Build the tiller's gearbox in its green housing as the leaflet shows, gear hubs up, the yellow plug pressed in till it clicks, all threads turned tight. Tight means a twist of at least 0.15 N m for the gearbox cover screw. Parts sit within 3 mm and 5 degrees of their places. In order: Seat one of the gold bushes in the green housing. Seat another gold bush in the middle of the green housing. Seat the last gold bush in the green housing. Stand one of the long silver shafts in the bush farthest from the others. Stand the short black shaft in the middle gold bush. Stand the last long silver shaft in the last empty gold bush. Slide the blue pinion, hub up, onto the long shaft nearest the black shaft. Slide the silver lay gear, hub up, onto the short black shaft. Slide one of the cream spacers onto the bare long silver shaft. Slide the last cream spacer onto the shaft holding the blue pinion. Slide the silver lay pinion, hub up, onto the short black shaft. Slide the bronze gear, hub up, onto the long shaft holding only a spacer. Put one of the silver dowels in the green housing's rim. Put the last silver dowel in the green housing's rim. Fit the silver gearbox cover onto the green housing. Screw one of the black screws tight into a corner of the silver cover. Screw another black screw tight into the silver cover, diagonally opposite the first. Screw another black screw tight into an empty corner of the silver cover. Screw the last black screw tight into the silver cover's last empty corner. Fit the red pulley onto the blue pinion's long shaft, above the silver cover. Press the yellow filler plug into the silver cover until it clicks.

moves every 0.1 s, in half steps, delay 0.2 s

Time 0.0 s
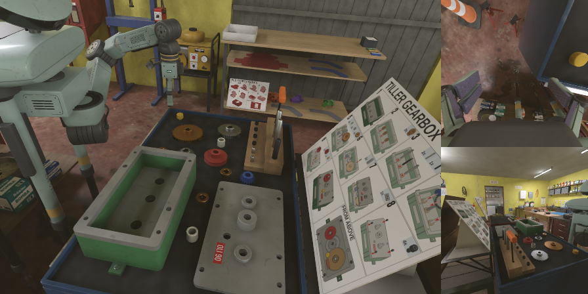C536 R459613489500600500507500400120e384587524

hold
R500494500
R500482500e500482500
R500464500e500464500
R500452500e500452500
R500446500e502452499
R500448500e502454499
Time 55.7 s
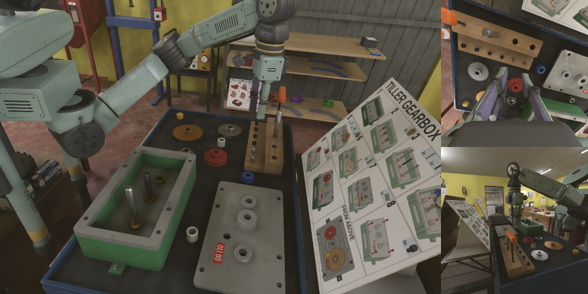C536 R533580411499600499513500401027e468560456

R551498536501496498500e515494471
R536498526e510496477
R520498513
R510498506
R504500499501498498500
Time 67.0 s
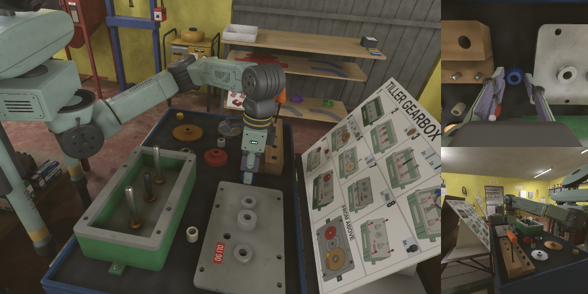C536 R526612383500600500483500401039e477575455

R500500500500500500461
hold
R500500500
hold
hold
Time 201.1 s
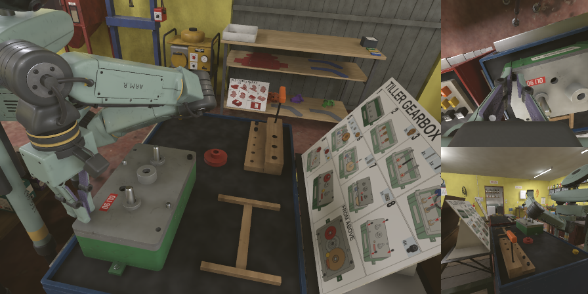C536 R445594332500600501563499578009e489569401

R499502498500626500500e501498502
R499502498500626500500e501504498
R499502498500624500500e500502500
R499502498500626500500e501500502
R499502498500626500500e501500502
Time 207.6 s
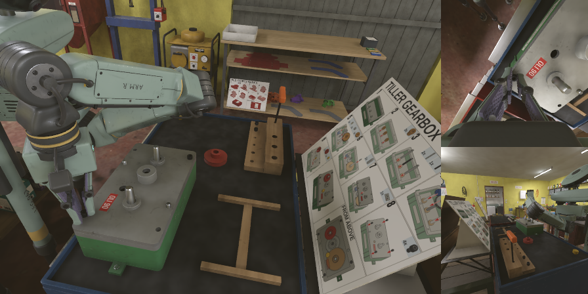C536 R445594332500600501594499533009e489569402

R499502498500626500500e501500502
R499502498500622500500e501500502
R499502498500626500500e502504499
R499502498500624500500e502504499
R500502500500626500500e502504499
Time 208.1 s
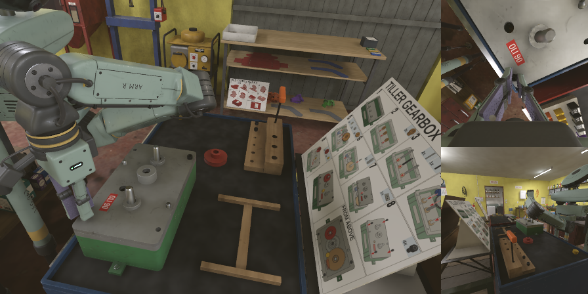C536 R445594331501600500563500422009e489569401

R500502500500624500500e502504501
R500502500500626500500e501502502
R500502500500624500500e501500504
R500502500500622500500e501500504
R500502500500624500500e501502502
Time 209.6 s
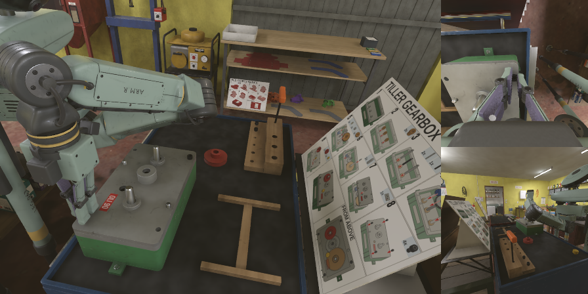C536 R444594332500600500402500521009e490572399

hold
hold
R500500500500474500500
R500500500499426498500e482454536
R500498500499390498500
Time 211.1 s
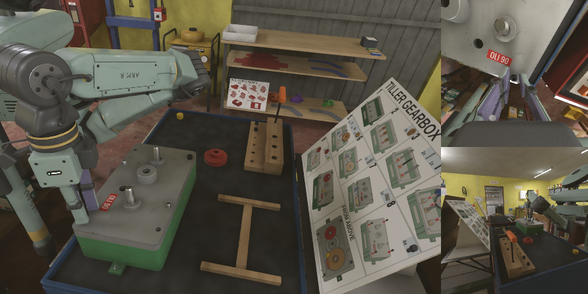C536 R445595331501600500533499406019e484559408

R500500500500374500500e499494502
R500500500500376500500e501502498
R500500500500374500500e501504498
R501500502500374500500e500502500
R501500502500374500500e497496503
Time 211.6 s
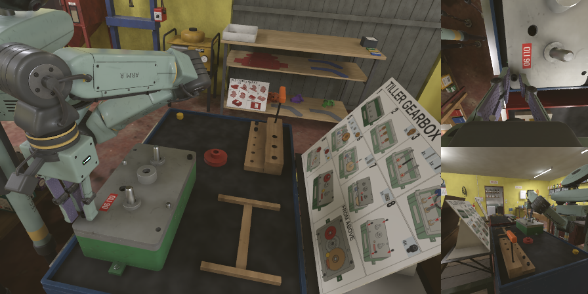C536 R445594331500600501600500499019e484560408

R500500500500376500500e497494503
R500500500500374500500e500500500
R498500501500378500500e503506497
R498500501500376500500e503506497
R500500500500376500500e502502499
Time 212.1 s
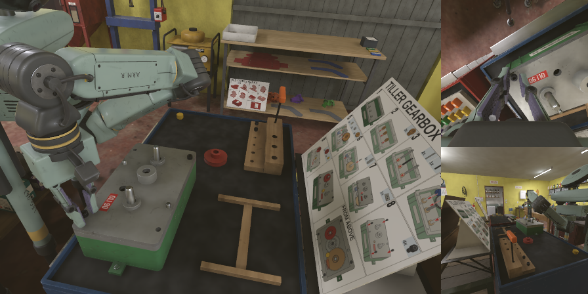C536 R445594332500600501553499585019e484559408

R500500500500376500500e496492507
R500500500500404500481e497496505
R500500500500450500500
R500500500500486500500
hold
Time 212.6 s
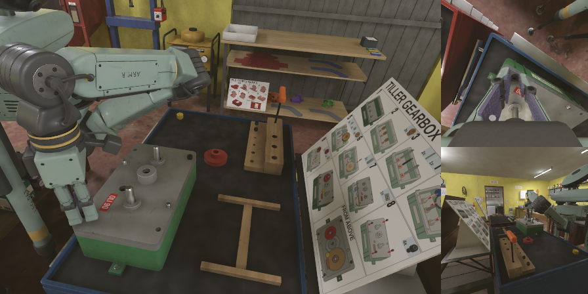C536 R445594332499600500458499591011e484559409

hold
hold
R500502500500526500500
R500502500500574500500e526546466
R500502500500612500500
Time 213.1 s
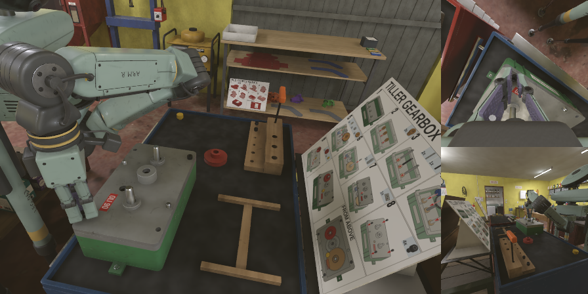C536 R444594332499600500459499591009e483559409

R502502499500626500500e523550463
R502502499500624500500e509520485
R502502499500624500500e501504496
R502502499500624500500e499500498
R499502498500624500500e499502498
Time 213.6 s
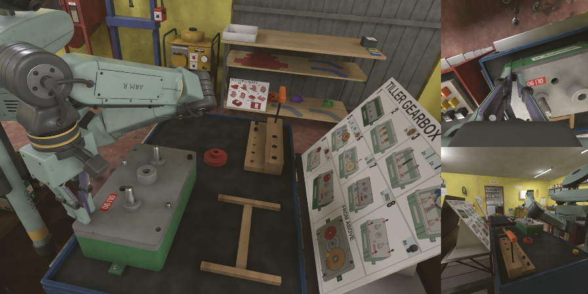C536 R445594332500600500554500584009e489569402

R499502498500626500500e501504496
R499502498500624500500e501504496
R499502498500624500500e501502498
R499502498500626500500e500500500
R499502498500622500500e499498502
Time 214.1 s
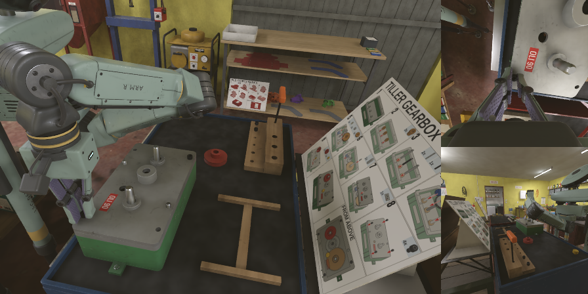C536 R445594331501600500597500477009e489569401

R499502498500626500500e499498502
R499502498500624500500e501500502
R499502498500626500500e502502499
R500502500500624500500e502504499
R500502500500622500500e502506499
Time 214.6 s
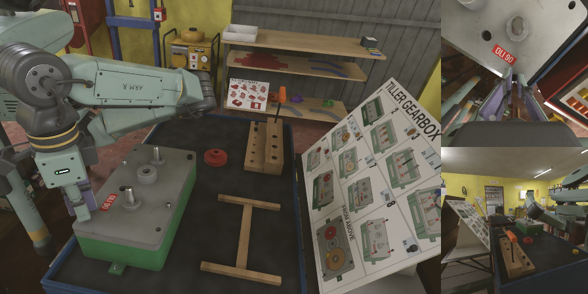C536 R445594331500600500533500406009e489569401

R500502500500626500500e499498504
R500502500498624501500e500498506
R500502500498624501500e499498504
R500502500500624500500e501504498
R500502500500626500500e503506495
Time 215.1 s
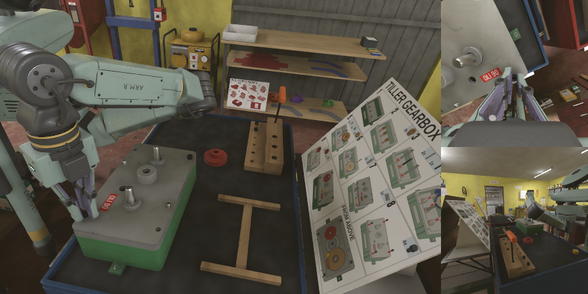C536 R444594331500600499430499428009e489569402

R500502500500628500500e507518486
R501504498500598500508
R499504496500552500500
R499502498
hold
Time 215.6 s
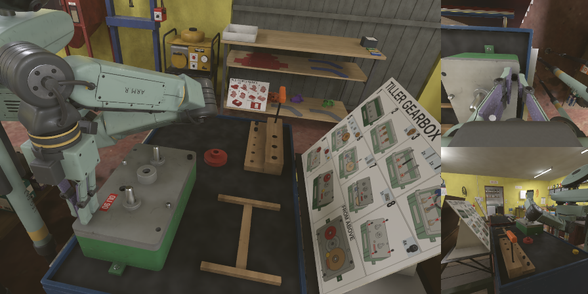C536 R444595331499600500402499518013e490572399

hold
hold
R501478504
R507454511499498498500e490472509
R524436527499490498500e484454541
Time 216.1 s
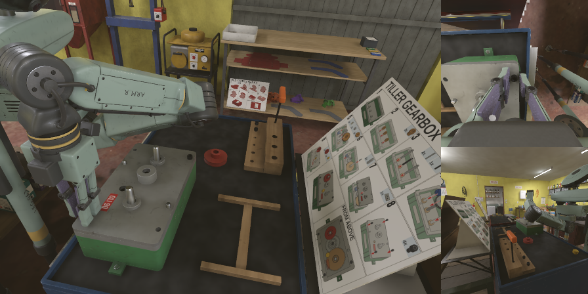C536 R445593332499600500402499521019e490573398

R541432547500478500505e475440579
R557444566500468500500e472448607
R566460578500464500500e469462618
R572480587502462499500e470480622
R575492590502460499500e467492618
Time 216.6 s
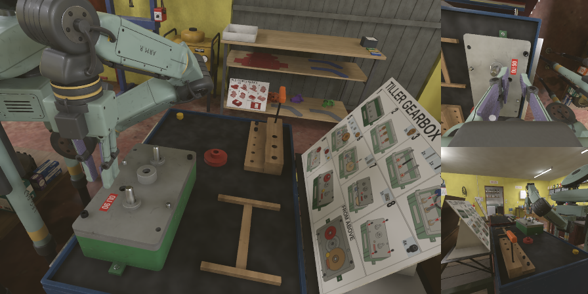C536 R454579343500600499400500503024e486563412

R575500588502460499500e462498609
R575502588500460500500e457498602
R575504588500462500500e454500593
R577506587502464499500e453502583
R576512585502462499500e457508571
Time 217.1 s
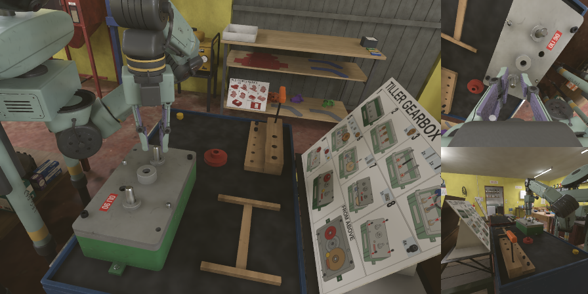C536 R473578366499600499405499468024e476560442

R574518586502460499500e460512562
R574522586501460498500e463518557
R572524585501460498500e468518550
R574524586502460499500e472518543
R574524586502462499500e476518535
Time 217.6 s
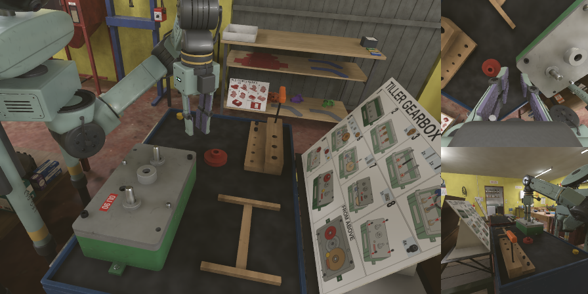C536 R495582391500600499424499435024e464564464

R574524584501462498500e481518530
R574524586499462498500e484516525
R574524586499460498500
R577524587502460499500
R576524584502462499500
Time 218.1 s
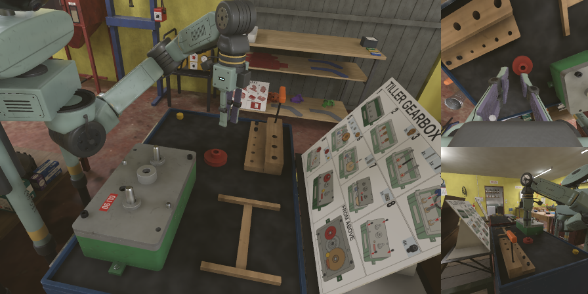C536 R512588411499600499448499414024e460568471

R576524584501460498500
R571526581501458498500
R567528575501458498500
R553542559501472498500
R534552535501488498500
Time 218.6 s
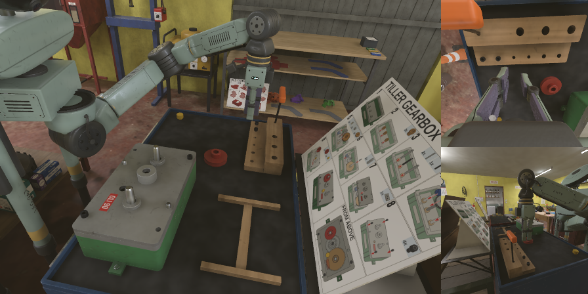C536 R533595435499600499487499401024e460572473

R517548516
R507534504
R501518498
hold
hold
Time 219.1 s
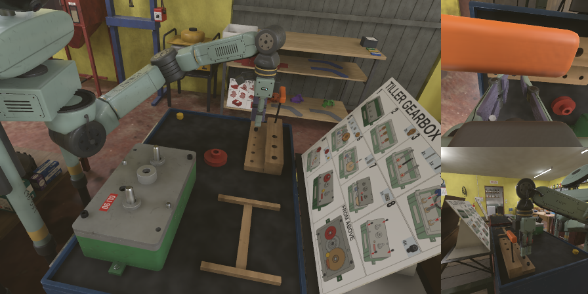C536 R537605440500600500492500400024e460577475

hold
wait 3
R498514501
R499526502e489498507
R499530502e487492507
R498522501500500500476e489490505
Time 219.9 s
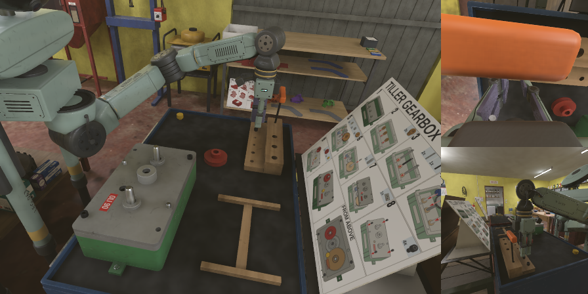C536 R537606440501600500492500400024e460578475

R498514501e496492501
hold
hold
hold
hold
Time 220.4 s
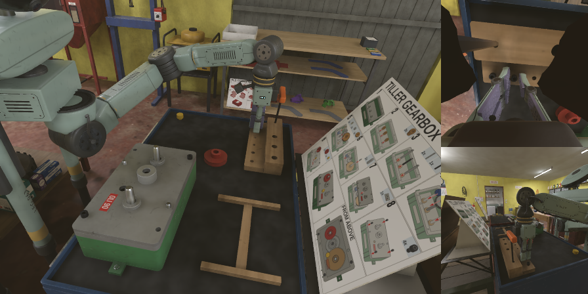C536 R537611440500600500492500400014e458576476

hold
hold
R500496500
R500478500
R499456496500498500500
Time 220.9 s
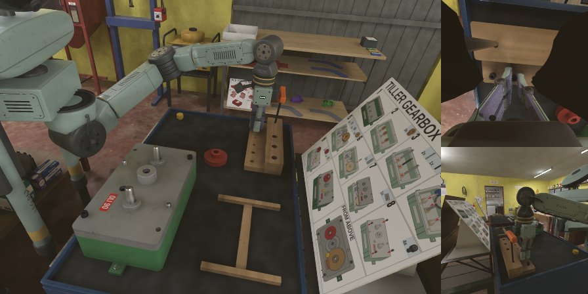C536 R537611440500600500492500400009e458576476

R491438480500490500500
R482432461500474500500
R470448440501442502500
R461472423501414502500
R456486410500400500500
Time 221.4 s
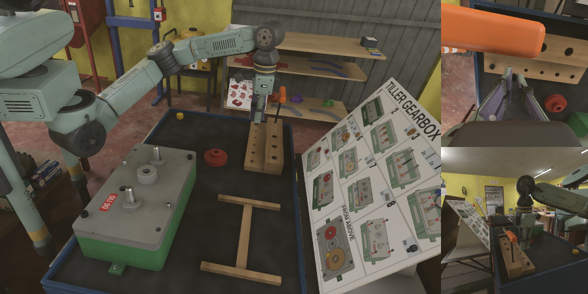C536 R534598435501600500506500400009e458567472

R449488402498396501500e479444476
R446488398498394501500e480440470
R448488396498394501500e492456469
R449488400498396501500e510482475
R448488396498394501500e524494473
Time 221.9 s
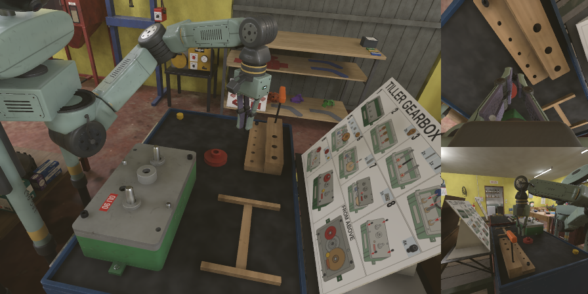C536 R523594413500600501577500436009e454556466

R448488398498394501500e532498471
R451488399498396501500e536500466
R449488400498396501500e539502459
R449488400500396500500e541502452
R448488398500392500500e543502443
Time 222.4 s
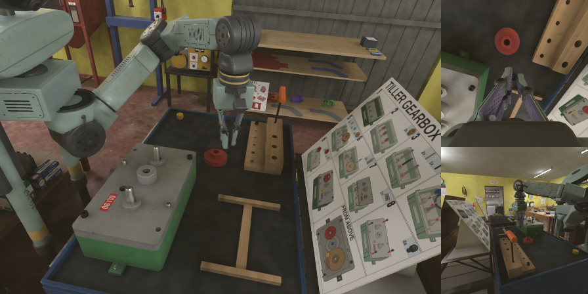C536 R510591387500600500597500524009e460553458

R448488396500392500500e545500436
R448488396498394501500e544502431
R448488398498396501500e540502425
R449488400498394501500e537504420
R449490402500396500500e532502417
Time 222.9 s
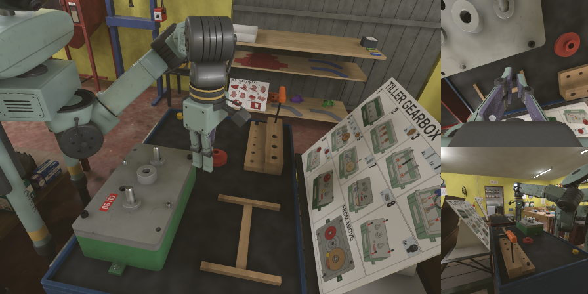C536 R495587357500600501529499596009e473553438

R457494414500404500500e525502423
R461502423498412499500e520504433
R466510432498426499500e514504443
R470514440498442501500e511506447
R477514452500458500500e513512455
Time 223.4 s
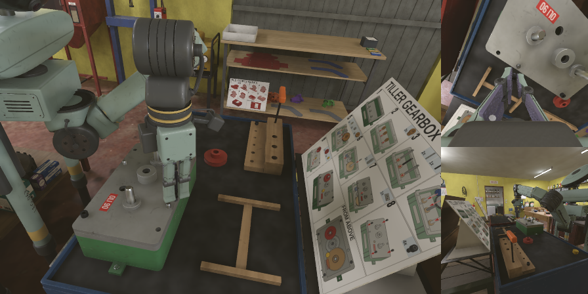C536 R484586336500600501452499588009e478553422

R486512471500472500500e517520469
R493506487498484501500e510514485
Re505506497
R500500500
hold
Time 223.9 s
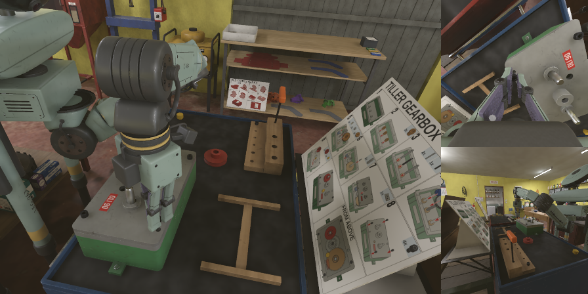C536 R479589326500600500425500566009e482556412

hold
hold
hold
R500504500
R500510500499500498500
R500512500
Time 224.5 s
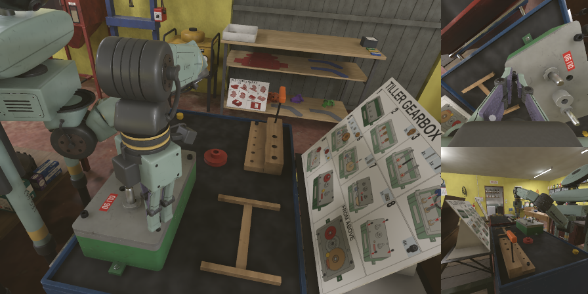C536 R479589326500600500425500566009e482556412

R500510500
R500508500
R500506500
R500504500
hold
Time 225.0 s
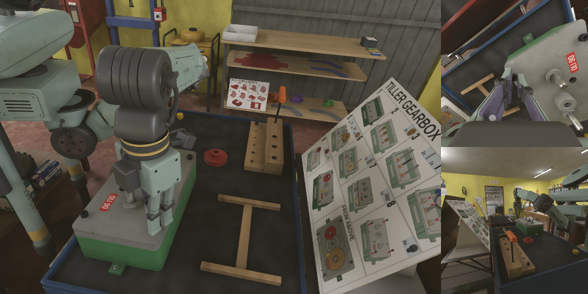C536 R479592326501600500425501566009e482557412

hold
hold
R500504500
R500508500
R500510500
R500508500500508500500
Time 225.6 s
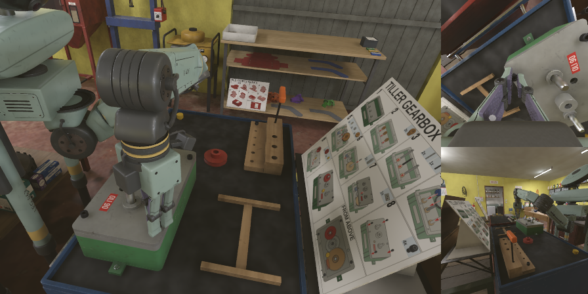C536 R479593326501600500425501566009e482557413

R502506499500550500500
R502506499500596500500
R502506499500620500500e530556480
R502506499500624500500
R502506499500624500500e517534485
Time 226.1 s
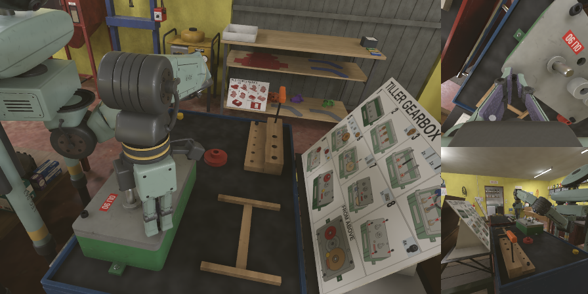C536 R479593326501600499471501596009e486564410

R502506499500624500500e512522491
R501506498500624500500e503506497
R501506498500626500500e498498501
R501506498500626500500e501504498
R501506498500628500500e501504498
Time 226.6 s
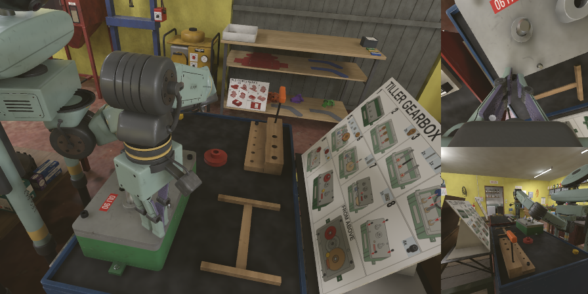C536 R479593326500600499573501569009e489568408

R499506498500624500500e500500500
R499506498500626500500e501502498
R499506498500624500500e501500498
R499504498500624500500e499500498
R499504498500624500500e499500498
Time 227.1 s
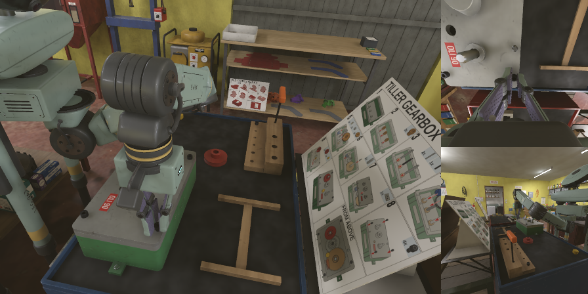C536 R479593325499600500593501463009e489568408

R499504498500626500500e499500498
R500504500500624500500e503506497
R500504500500626500500e502502499
R500504500500626500500e500498500
R500504500500624500500e500500500
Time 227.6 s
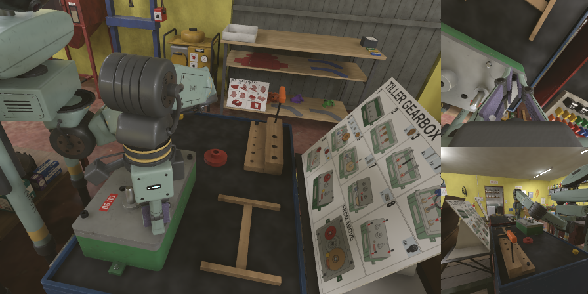C536 R479593325500600500519501402009e489569407

R500504500500626500500e498498501
R500504500500624500500e503508497
R500504500500626500500e502504499
R500504500500620500510
R500504500500576500500e505512497
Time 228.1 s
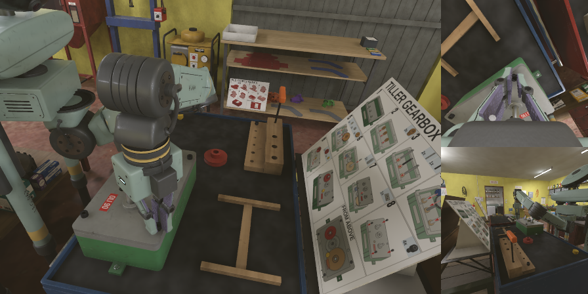C536 R479593325500600501414500449009e489569407

hold
hold
hold
hold
hold
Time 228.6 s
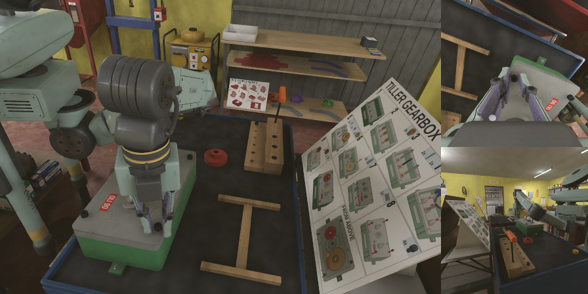C536 R479594325500600500402500479019e490570407

R500500500500452500500
R502500499500402500500
R502500499500376500500
R500500500500378500500
R500500500500376500500e481468513
R500498500500376500500e490484509
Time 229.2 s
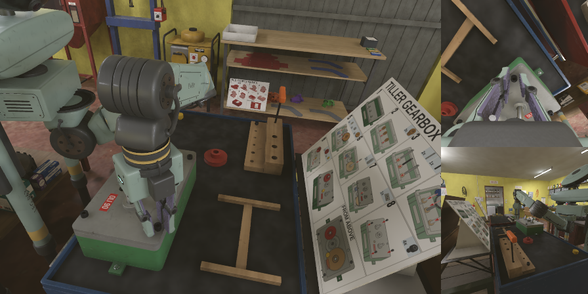C536 R479594325500600501436501423019e486562410

R502500501500376500500e497494505
R502500499500376500500e502504501
R500500500500376500500e502506501
R500500500500376500500e501500502
R500500500500376500500e501502504
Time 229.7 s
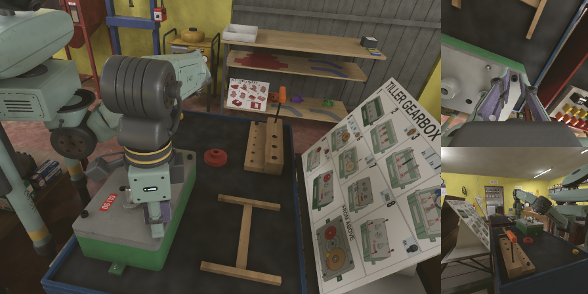C536 R479594325499600501541501409019e484560411

R500500500500376500500e502506501
R500502500500374500500e501502502
R500500500500376500500e501498502
R500500500500376500500e502502501
R500500500500378500500e501500502
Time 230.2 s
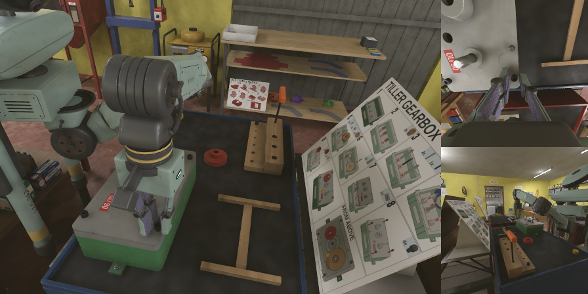C536 R479594325499600500599501486019e485561411

R501500502500374500500e499498502
R501500502500376500500e500502500
R500500500500378500500e500502500
R500500500500376500500e496494501
R498498501500376500500e498494499
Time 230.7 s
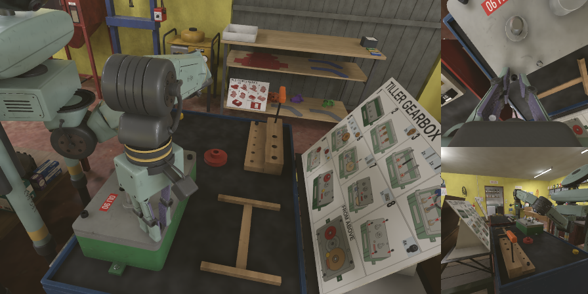C536 R479594326500600499556501583019e485561412

R498500501500376500500e503504497
R500502500500376500500e499498498
R500502500500384500481
R500498500500424500500
R500498500500470500500
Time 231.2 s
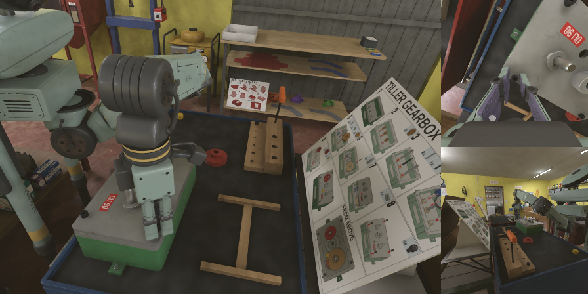C536 R479594326501600499442501581019e483558412

hold
hold
hold
R502500499500508500500
R502500499500550500500
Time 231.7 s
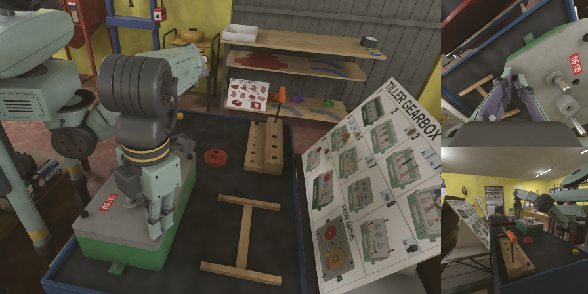C536 R479594326501600500425501566010e482556413

R502500499500596500500e527546487
R502500499500620500500
R502500499500624500500
R502500499500626500500
R502500499498626501500e512524491
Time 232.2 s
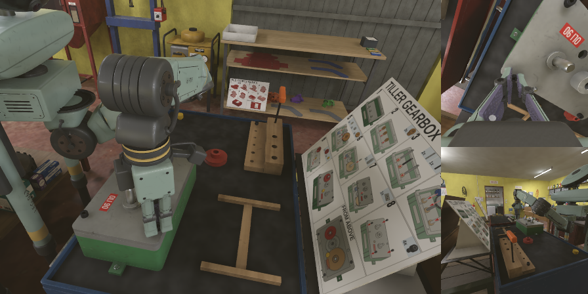C536 R479594326501600500481500598009e487566410

R501500498498624501500e502504499
R501500498500624500500e500500500
R501500498500624500500e499500498
R499500498500626500500e500500500
R499500498500624500500e501502498
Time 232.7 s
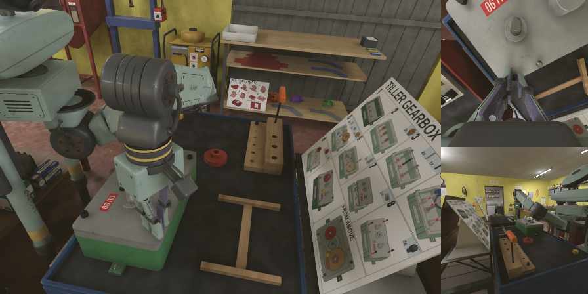C536 R479594326500600500581500559009e489569408

R499500498500624500500e500498500
R499500498500624500500e499498502
R499500498500624500500e501504498
R499500498500626500500e499502498
R500500500500624500500e499500498
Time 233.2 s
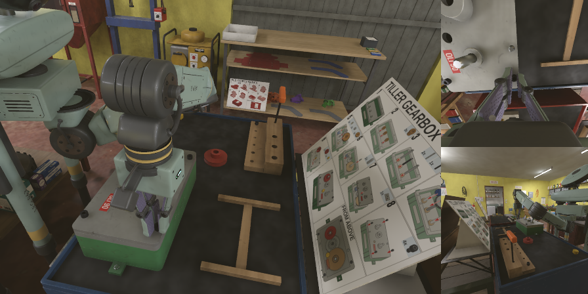C536 R479594325500600500593500464009e489568408

R500500500500624500500e500498500
R500500500500622500500e500498500
R500500500500622500500e499498498
R500500500500622500500e498496501
R500500500500626500500e498498501
